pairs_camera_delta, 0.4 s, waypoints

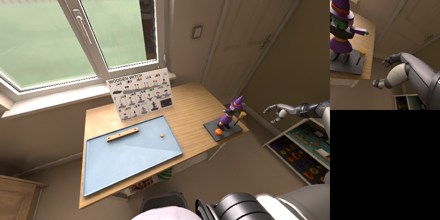R 561 37 590, -23 64 74, 12 -73 67, 51, tips 12 7 105, 20 71 106, 5 71 105, -8 34 55. Base. Head -7 49. Camera 659, 0 -66 -75

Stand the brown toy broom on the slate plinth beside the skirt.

position x=+11 y=+12 z=-24 rotation rx=-0.3 ry=+0.1 rz=+0.0 thumb thumb_x=+0 thumb_y=+0 thumb_z=+0 index index_x=+0 index_y=+0 index_z=+0 middle middle_x=+0 middle_y=+0 middle_z=+0 ring ring_x=+0 ring_y=+0 ring_z=+0 | base forward=+0 left=+0 turn_left=+0.0
